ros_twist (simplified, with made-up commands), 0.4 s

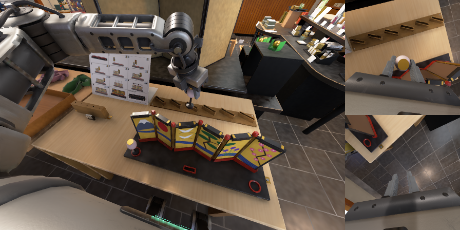R 390 -430 262, 0 0 -100, 91 -42 0, 24. L 465 48 248, 36 -19 -91, -48 -87 -1, 37. Base. Head 16 48. Camera 116 22 506, 64 18 -74, 28 -96 0

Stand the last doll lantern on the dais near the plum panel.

right_twist: {linear: {x: 0.000, y: 0.000, z: 0.000}, angular: {x: 0.00, y: 0.00, z: 0.00}}
right_gripper: {position: 0.025}
left_twist: {linear: {x: -0.123, y: -0.204, z: 0.051}, angular: {x: 0.00, y: 0.02, z: -0.45}}
left_gripper: {position: 0.034}
cmd_vel: {linear: {x: 0.000, y: 0.000}, angular: {z: 0.000}}
head: {pan: 0.00, tilt: 0.00}
